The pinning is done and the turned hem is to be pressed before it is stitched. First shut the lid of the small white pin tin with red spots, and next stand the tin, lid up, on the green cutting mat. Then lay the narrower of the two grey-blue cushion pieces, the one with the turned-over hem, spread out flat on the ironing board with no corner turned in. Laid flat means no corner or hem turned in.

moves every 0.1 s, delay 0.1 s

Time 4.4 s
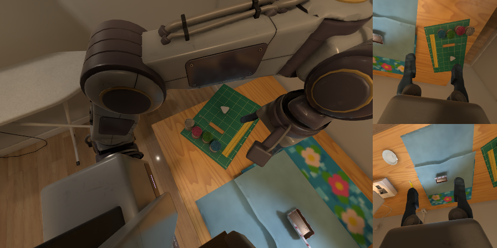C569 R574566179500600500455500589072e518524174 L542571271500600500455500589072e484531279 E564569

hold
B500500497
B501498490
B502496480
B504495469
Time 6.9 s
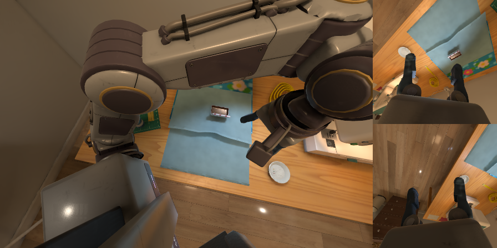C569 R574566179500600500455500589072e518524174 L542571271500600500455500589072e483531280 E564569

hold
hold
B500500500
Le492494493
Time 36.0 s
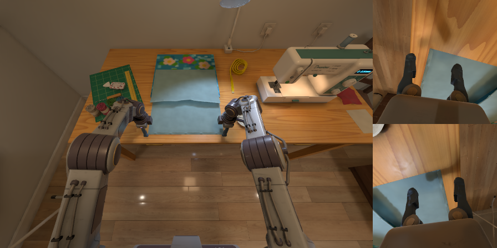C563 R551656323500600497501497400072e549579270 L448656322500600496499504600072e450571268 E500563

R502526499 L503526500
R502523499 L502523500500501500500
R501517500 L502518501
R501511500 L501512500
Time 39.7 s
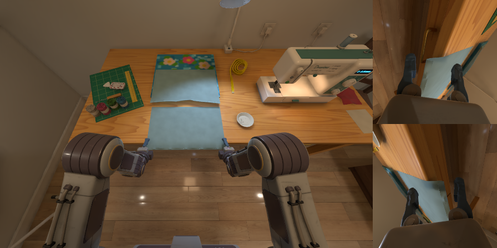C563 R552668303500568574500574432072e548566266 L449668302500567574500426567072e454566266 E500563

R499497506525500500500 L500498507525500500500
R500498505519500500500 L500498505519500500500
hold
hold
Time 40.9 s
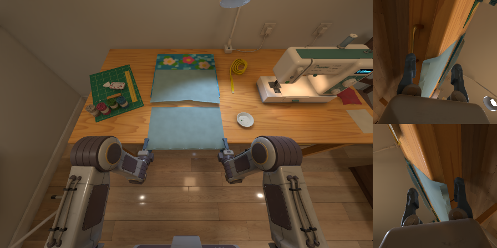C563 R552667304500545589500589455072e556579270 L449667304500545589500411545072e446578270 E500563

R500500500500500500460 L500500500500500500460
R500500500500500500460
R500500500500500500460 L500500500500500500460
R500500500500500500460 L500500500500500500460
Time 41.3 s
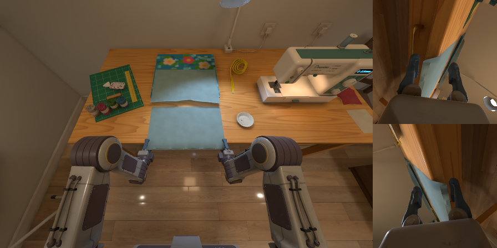C563 R552667304500545589500589455050e556579270 L449667304500545589500411545054e446578270 E500563

R500500500500500500460 L500500500500500500460
R500500500500500500463 L500500500500500500460
hold
hold
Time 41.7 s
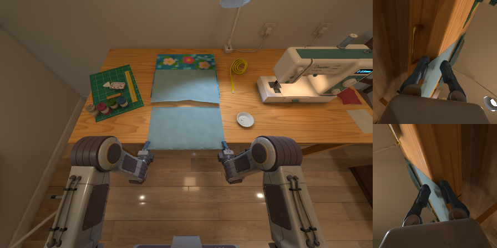C563 R552667304500545589500589455015e556579270 L449667304500545589500411545018e446578270 E500563

hold
hold
hold
hold
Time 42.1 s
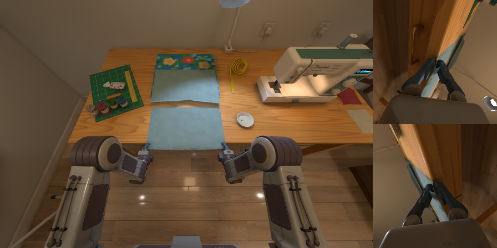C563 R552667304500545589500589455001e556579270 L449667304500545589500411545002e446578270 E500563

hold
hold
hold
R500494500 L500494502
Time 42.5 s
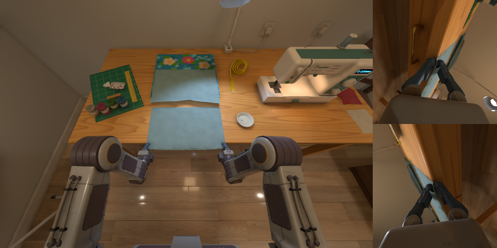C563 R552667304500545589500589455001e556579270 L449667304500545589500411545002e446578270 E500563

R500486501 L500486503500501500500
R500474502500501500500 L501474506
R501463503500502500500 L501463509500502500500
R501451504500503500500 L501451512500502500500
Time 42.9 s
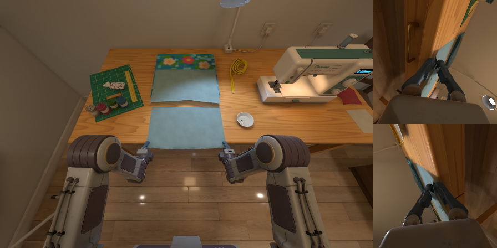C563 R552664305500546589500589454001e557575270 L449664304500545589500411545002e448574269 E500563

R501441504 L501442514500502500500e533442472
R500435505501503500500e536452474 L501436515500502501500e519438466
R500433504e531451469 L500433515500502501500e495438463
R500432505501503500500e525452465 L501432515500503500500e483441459
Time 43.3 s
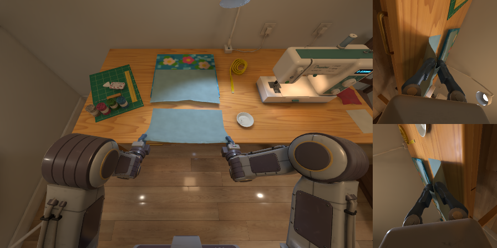C563 R552644306503546589499589454001e567561264 L449644309502546589501411546002e457557262 E500563

R501432505501503500500e518451459 L503432515500504499500e482446456
R501432505500504500500e515453455 L504432515500505499500e487453453
R502432505 L503432515e492459451
R502431504500503500500 L503432515501504500500
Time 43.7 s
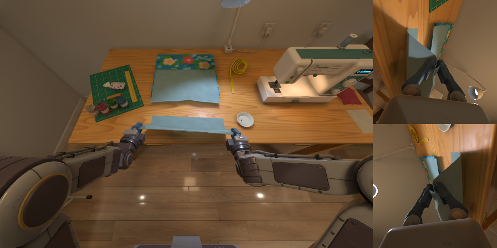C563 R553623307506546589497589454001e574545252 L450623314505546589503411546002e453539248 E500563

R501432504501503500500 L502432515501503500500
R500432504501503500500e516478454 L502432515500503500500
R500432504500503500500e523490464 L502431515500503500500
R500432504500503500500e528500474 L502432515500503500500e500486465
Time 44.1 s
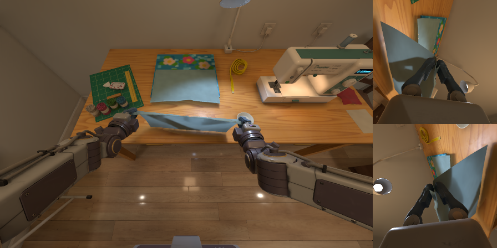C563 R553601308508546589496589455001e580535236 L450601318508546589504411545002e451529233 E500563

R501432504500503500500e527506484 L501432515500503500500e524494475
R502433504501504500500e521509492 L501433515500503500500e539502484
R502435504e512506496 L502435514501503500500e539505492
R502443504500503500500e503500495 L503442512501503500500e525505496
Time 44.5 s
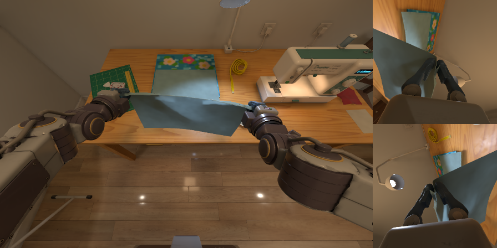C563 R553580310511546588494589455001e588535229 L451580323511546588505411546002e456526224 E500563

R501453503500503500500e496495494 L502452510501503500500e510502499
R501466502 L501465508e502501500
R500476501 L500476506
R500487501 L500487503500501500500
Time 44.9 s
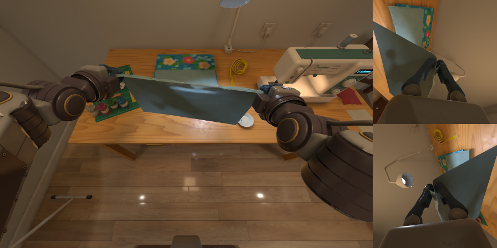C563 R553565310514546588493589455001e589535227 L451565326514545588507411545002e463527223 E500563

hold
hold
hold
hold
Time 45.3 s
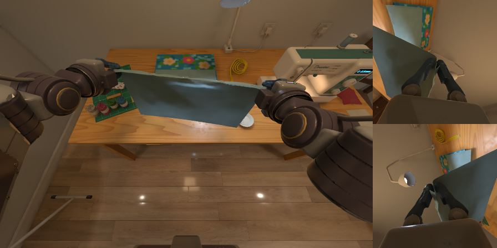C563 R553563311514546588493589455001e588534226 L451563327514545588507411545002e462527223 E500563

hold
R500500500 B501503503
B503508510
B505514517
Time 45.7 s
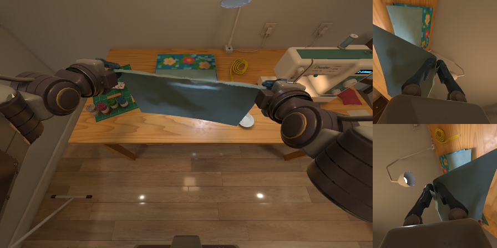C563 R553563311514546588493589455001e588534226 L451563327514545588507411545002e462527223 E500563

B506520524
B508525531
B509530539
B510535545
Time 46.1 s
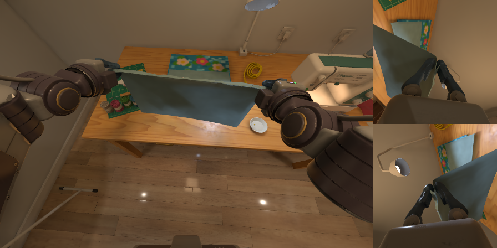C563 R553563311514546588493589455001e590534225 L451563327514545588507411545002e464527223 E500563

B512541551
B513546556
B514550562
B515553567
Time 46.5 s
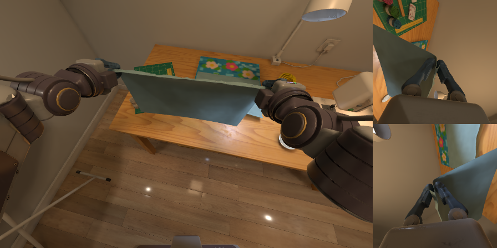C563 R553562311514546588493589455001e591534223 L451563327514545588507411545002e465527222 E500563

B515556571
B516560575
B517563579
B517566582
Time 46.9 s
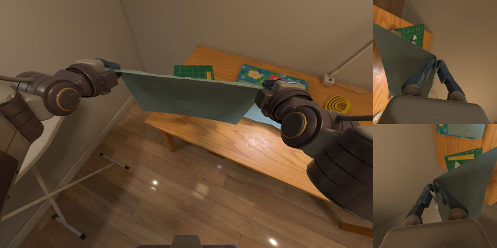C563 R553563311514546588493589455001e592534223 L451563327514545588507411545002e466527223 E500563

B517567584
B517569585
L500500500 B518569586
B518570587
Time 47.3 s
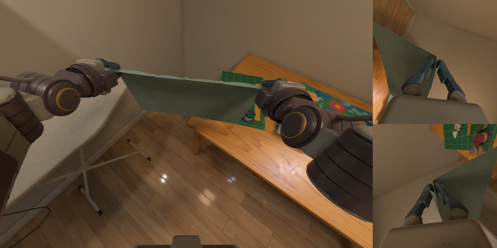C563 R553562311514546588493589455001e592534222 L451563327514545588507411545002e466527222 E500563

B518570587
B518569586
B517568585
B517566583
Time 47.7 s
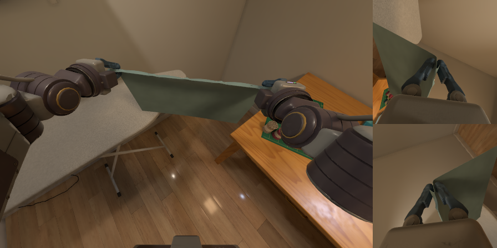C563 R553563311514546588493589455001e592534222 L451562327514545588507411545002e466527223 E500563

B517564580
B516562577
B516559573
B515555569
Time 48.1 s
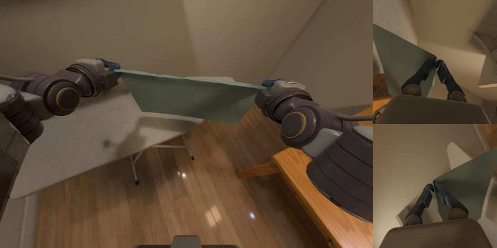C563 R553563311514546588493589455001e592534223 L451562327514545588507411545002e466527223 E500563

B514551564
B513547559
B512542553
B511538548
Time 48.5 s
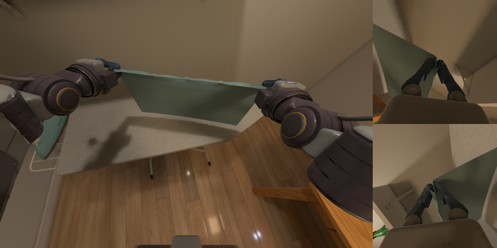C563 R553563311514546588493589455001e591534224 L451562327514545588507411545002e465527223 E500563

B510533541
B509527535
B507522528
B505516521
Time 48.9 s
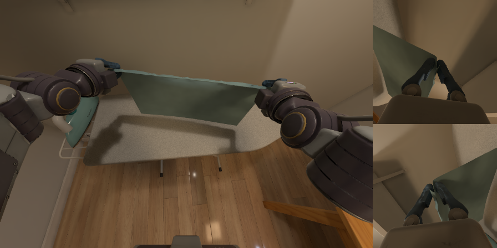C563 R553563311514546588493589455001e589534225 L451562327514545588507411545002e463527223 E500563

B503511513
B502505506
hold
hold
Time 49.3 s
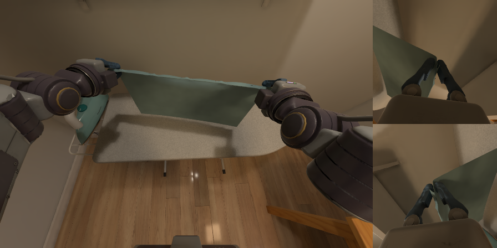C563 R553563311514546588493589455001e588534226 L451563327514545588507411545002e462527223 E500563

hold
hold
hold
hold
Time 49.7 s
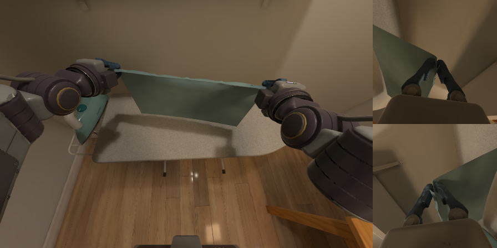C563 R553563311514546588493589455001e588534226 L451563327514545588507411545002e462527223 E500563

R498500510501498500500 L498500506501498500500
R496500523503496500500 L495500514503496500500
R493501540504495500500 L492501524504495500500
R490501554505494500500 L489501532504494500500
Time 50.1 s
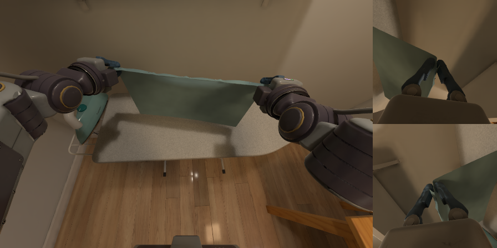C563 R553563315512545589494590456001e588535228 L450563329512544589506410544002e462528224 E500563

R488501562505494500500 L487501537504494500500
R488501566505493500500 L486501540505493500500
R488501567505493499500 L486501541505493500500
R488501567506493499500e477519539 L485502540505493499500
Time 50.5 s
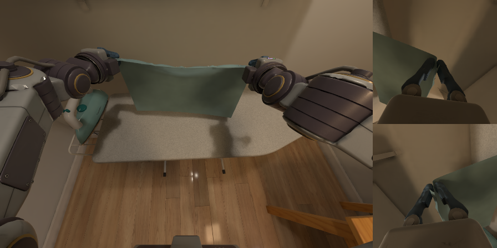C563 R549563334506541591496591459001e583537238 L446563341506541591503409540002e460531232 E500563

R488501565506493499500e476522538 L486501539505493499500
R489501561506493500500 L486501537505493499500
R490500555506494500500 L488501533505493500500
R491502548506494500500 L489503529505494500500
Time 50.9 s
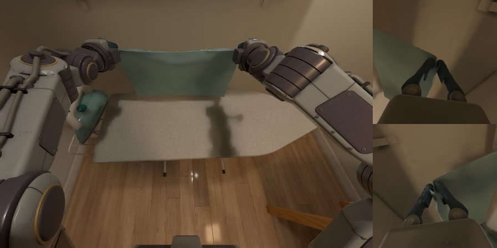C563 R545564354500537593500593463001e574543250 L442563353500536593500407536002e457536243 E500563

R493511538 L492511525
R496521528 L495522520
R498532515500499500500 L498532511499499500500
R500538502497499500500 L500539501497499500500
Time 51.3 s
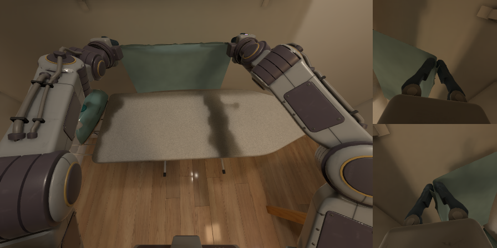C563 R543567366496533594501594467001e567550258 L440567361496533594498406533002e455541250 E500563

R501543487494499500500 L501544487494499500500
R502546475492500499500e524501494 L501546475492499500500e506493492
R502548463491500499500 L501548462491500499500e503486485
R502549454490500499500 L502548454490500499500e497481480
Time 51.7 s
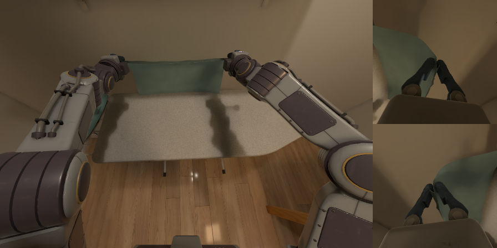C563 R543579364495537593502593463001e571553259 L440579359495537593498407537002e457543251 E500563

R502548448490500500500 L503548448490500499500e499481479
R502547444489500499500 L503548445489500500500e496482479
R502548443489500499500 L503548443489500500500e495485481
R503548442489500499500 L503548441489501500500e496488483
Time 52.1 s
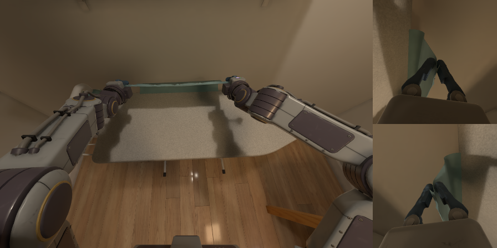C563 R544596346496548588502588452001e581552254 L440596341495548588497412548002e457537244 E500563

R503548441490500499500 L503547441490501500500e500491486
R503546441490500500500 L504546441490501499500
R503545442490500500500 L503545441490500499500
R503543443490500499500 L503543442490500499500
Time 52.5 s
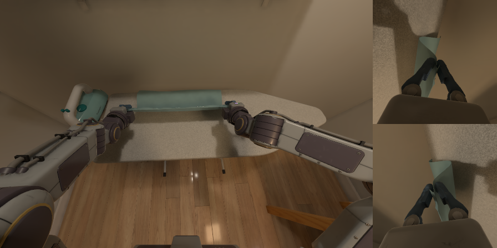C563 R545611327496556582503583444001e588552251 L441611322496557582497418556002e457534240 E500563

R503540446490500499500 L502539446491500500500e493497497
R503535450491500499500 L502535450492500500500e488497499
R502528458493500500500 L502528459493500500500
R502522467495500500500 L502522466494500500500
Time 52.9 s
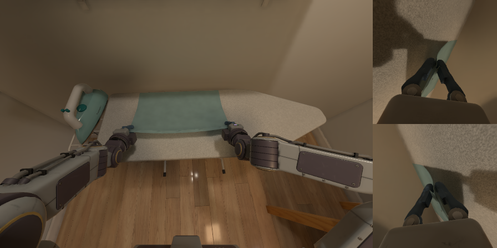C563 R546623310496564577503577436001e590552249 L442623305496564577497423564002e456533238 E500563

R502515476496500499500 L502515476495500500500
R501510484496500499500 L501510484496500500500
L500506491
hold
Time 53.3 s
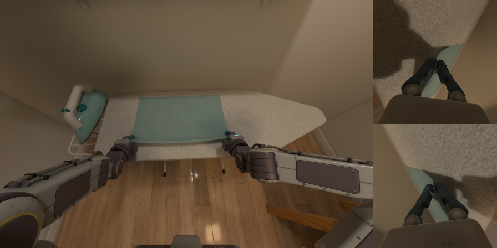C563 R546628303496567574504574433001e590553249 L443628298496568573497426568002e455533239 E500563

hold
hold
R500500500
hold
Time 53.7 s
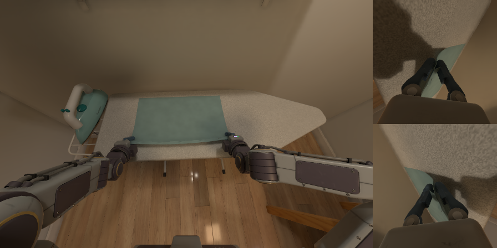C563 R546629302496568573504573432001e590552249 L443629297496568573497427568002e455533239 E500563

R500500500500500500519 L500499500500500500519
hold
hold
hold
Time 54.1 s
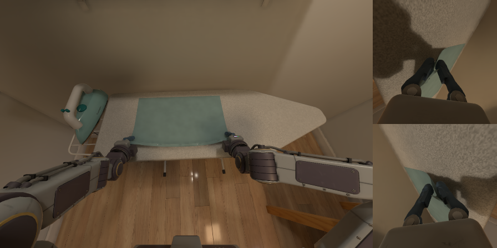C563 R546629302496568573504573432010e590552249 L443628297496568573497427568007e455533238 E500563

hold
hold
hold
R505500499 L496501499
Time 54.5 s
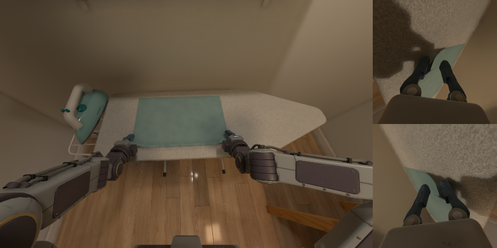C563 R546629302496568573504573432020e590552249 L443628297496568573497427568021e455533238 E500563

R512500499 L488501498
R522499498498500500500 L479499496498500499500
R528498496495500500500 L472497494495500499500
R525498496495500500500 L475497494495500499500e458493488
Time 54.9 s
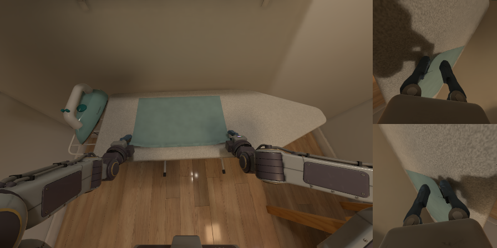C563 R550628302496569572504572431020e594553247 L439628296496569572497428569021e451532239 E500563

R516498497496500500500 L484498495496500500500e450496486
Le441501486
Re504503499 Le436508487
R501500500 Le435515488
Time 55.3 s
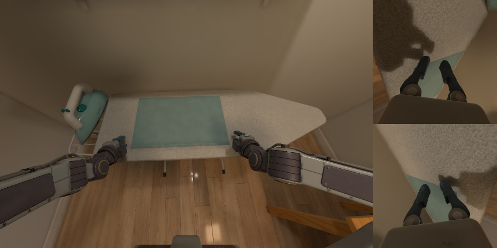C563 R555628301496572569504570428020e601555241 L434628295497572569496431572021e435531235 E500563

Le437522489
Le440529491
Le443535493
Le448540495
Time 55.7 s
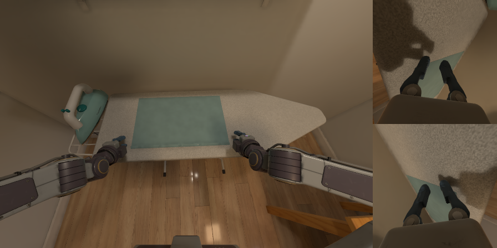C563 R556628301496572569504569428020e602556241 L434628295497572569497431572021e415537231 E500563

Le453543497
Le459546499
L499500501e465546501
R502491498496500500540 L497491499497500500540e475534496
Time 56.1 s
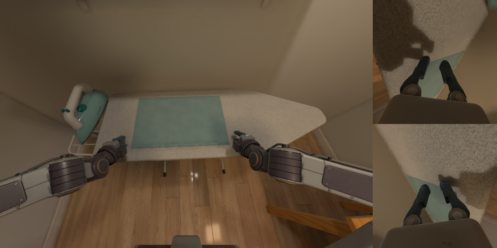C563 R556628301496572569504569428020e602556241 L434628295497572569497431572021e399550229 E500563

R506475493490500500540 L493475494490500500540e485514486
R508458490483500499540 L492457490484500500540e493498482
R508444487479500499540 L493444486479499499540e503485484
R505441487477501499540 L496441486477499499540e512476490
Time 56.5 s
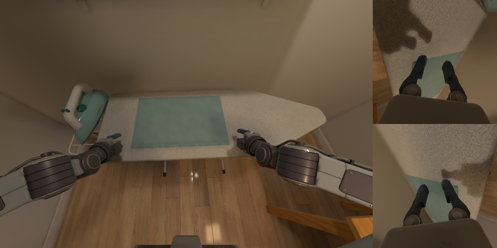C563 R557620299496579561504561421031e602553237 L432620293497579561497439579036e392557226 E500563

R502446488478501499537 L499446487477499499500e519471496
R500460490482501499500 L502460490481500499500
R499476494488500500500 L502476494
hold
